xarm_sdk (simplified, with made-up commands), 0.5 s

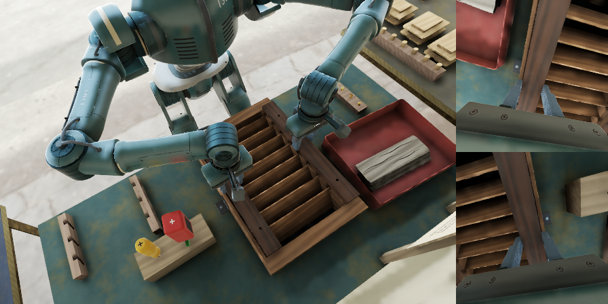R 456 -138 100, 2 0 -100, 0 -100 0, 39. L 457 98 101, 1 0 -100, 0 -100 0, 39. Base. Camera 708 -236 743, -46 19 -87, 51 86 -8
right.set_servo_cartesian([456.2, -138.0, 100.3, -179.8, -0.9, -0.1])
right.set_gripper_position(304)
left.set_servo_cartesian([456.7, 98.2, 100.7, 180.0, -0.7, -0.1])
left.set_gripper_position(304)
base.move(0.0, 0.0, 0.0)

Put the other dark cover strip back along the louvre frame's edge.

right.set_servo_cartesian([456.2, -137.8, 87.9, -179.8, -0.9, -0.2])
right.set_gripper_position(0)
left.set_servo_cartesian([455.5, 98.0, 88.4, 180.5, -0.7, -0.1])
left.set_gripper_position(230)
base.move(0.0, -0.1, 0.0)
